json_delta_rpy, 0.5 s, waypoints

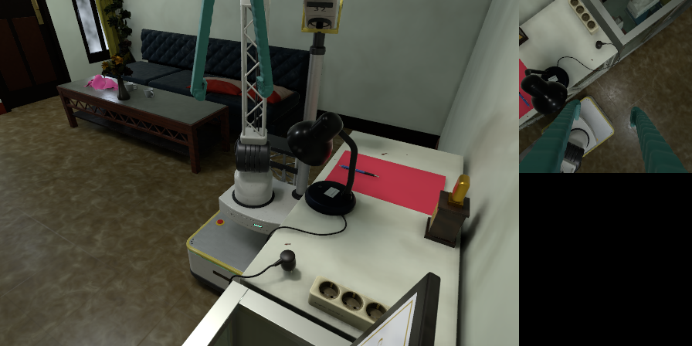R 486 195 344, 1 -3 -100, 72 -69 3, 134. Camera 1080 610 581, -73 -41 -55, -50 86 2

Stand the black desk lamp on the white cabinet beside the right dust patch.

{"arm": {"position": {"x": -70.1, "y": 96.2, "z": -9.2}, "rotation": {"roll": 1.7, "pitch": 0.9, "yaw": 12.9}, "grip": 0.64}}
